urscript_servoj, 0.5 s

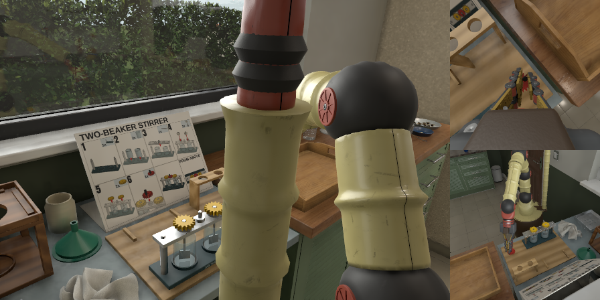R joints 7 -4 27 94 -1 37 2, 644 -78 97, 42 -6 -91, -15 -99 0, 11. Torso joints 41. Base. Camera -194 260 601, 89 -25 -38, -25 -97 4
servoj([0.1239, -0.0646, 0.4663, 1.6480, -0.0149, 0.6519, 0.0398])
rq_move(234)
set_torso([0.041])
set_base([0.000, 0.000, 0.0000])

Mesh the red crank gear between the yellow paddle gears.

servoj([0.0080, -0.2012, 0.3875, 1.6839, -0.0343, 0.8377, 0.0886])
rq_move(255)
set_base([0.000, 0.000, -0.0001])
